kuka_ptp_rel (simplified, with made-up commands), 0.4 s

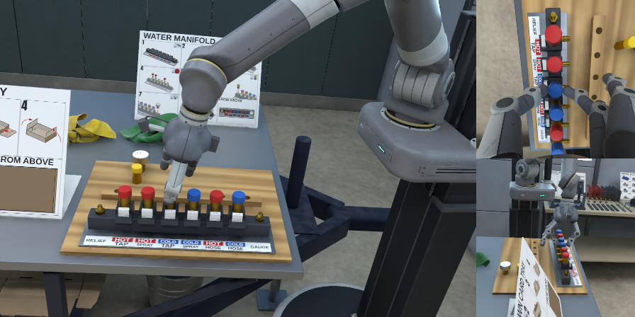R joints -43 42 -38 101 21 43 79, 653 127 128, 20 -4 -98, -17 -99 1, 27, tips 0 -27 175, 30 95 176, 0 24 177, -30 95 176. Torso joints 836. Camera 699 988 707, -18 -85 -49, -98 15 10

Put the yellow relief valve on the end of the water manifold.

PTP_REL {A1 0.20, A2 -1.64, A3 -0.63, A4 -0.55, A5 -2.28, A6 2.32, A7 -1.58}
GRIP(31.9)
SET_thumb({thumb_x 0.0, thumb_y -1.3, thumb_z 0.3})
SET_index({index_x 0.0, index_y 1.7, index_z -0.8})
SET_middle({middle_x 0.0, middle_y 2.3, middle_z 0.1})
SET_ring({ring_x 0.0, ring_y 1.9, ring_z -1.0})
